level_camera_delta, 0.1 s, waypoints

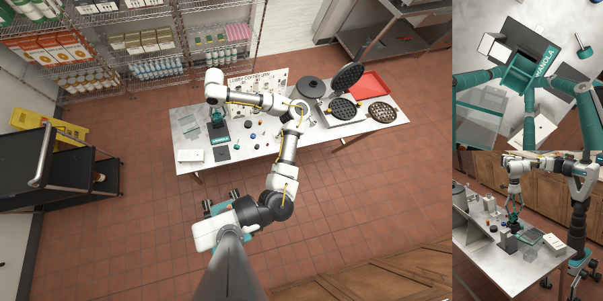R -53 772 509, -1 100 5, 23 5 -97, 24, tips 0 -39 201, 5 6 199, -5 6 199. Camera 1005, 0 93 36, 100 0 0

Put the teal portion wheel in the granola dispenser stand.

R498507501502500502485t500526495i495487496m505486495
